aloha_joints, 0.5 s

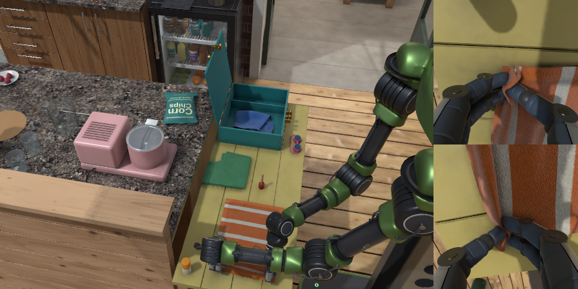R joints -44 8 85 28 -63 134, 402 153 20, 0 1 -100, -11 -99 -1, 0, tips 0 -8 145, 12 5 147, -12 6 147. L joints 0 23 64 40 -90 86, 598 151 20, 0 0 -100, -6 -100 0, 0, tips 0 10 144, 12 -5 146, -12 -5 146. Torso joints 688. Base. Camera 438 921 1472, 14 -68 -72, -98 -20 -1
[-0.002, 0.397, 1.125, 0.694, -1.568, 1.495, 0.00, 0.000, 0.010, 0.144, 0.012, -0.005, 0.146, -0.012, -0.005, 0.146, -0.768, 0.140, 1.484, 0.483, -1.094, 2.343, 0.00, 0.000, -0.008, 0.145, 0.012, 0.005, 0.147, -0.012, 0.006, 0.147, 0.688, 0.000, 0.000, 0.000]

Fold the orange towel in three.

[-0.065, 0.386, 1.234, 0.658, -1.603, 1.605, 0.00, 0.000, -0.015, 0.130, 0.012, 0.016, 0.135, -0.012, 0.014, 0.135, -0.710, 0.077, 1.628, 0.536, -1.169, 2.312, 0.00, 0.000, 0.020, 0.128, 0.012, -0.017, 0.135, -0.012, -0.016, 0.134, 0.688, 0.000, 0.000, 0.000]
